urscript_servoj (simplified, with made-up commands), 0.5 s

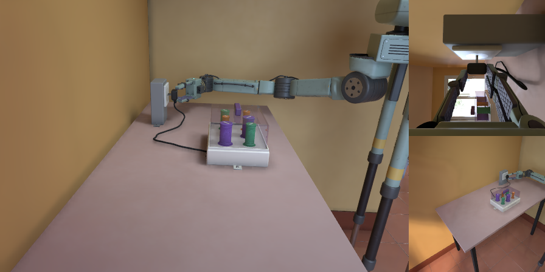R joints 44 77 -80 55 -17 72 1, 898 54 116, 14 99 0, -1 0 -100, 39. Torso joints 580. Base. Camera 419 1182 395, 29 -89 -35, -95 -32 3
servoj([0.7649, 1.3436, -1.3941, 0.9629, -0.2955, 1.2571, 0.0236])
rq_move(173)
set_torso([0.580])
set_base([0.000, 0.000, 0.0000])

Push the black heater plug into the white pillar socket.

servoj([0.7228, 1.3496, -1.3853, 0.8969, -0.2923, 1.2785, 0.0134])
rq_move(201)
